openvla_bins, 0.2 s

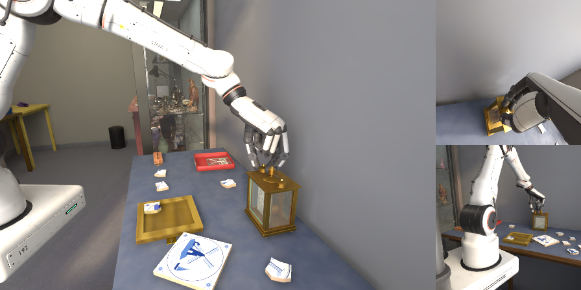R 128 54 639, 1 95 30, 90 12 -42, 14, tips 21 48 177, 34 82 178, 9 85 178, -15 60 80, -31 59 72. Base. Camera 398, -1 -96 -30

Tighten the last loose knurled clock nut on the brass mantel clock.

128 128 128 128 110 123 29 128 124 129 128 131 128 128 131 129 128 128 128 128 128 128 128 128 128
